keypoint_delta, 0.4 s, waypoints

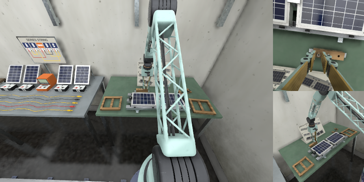R 110 711 923, 0 100 0, -100 0 3, 24. Base. Camera 1605, 0 64 76, 100 0 0

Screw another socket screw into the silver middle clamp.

R500503500484501500516501499 B500500500
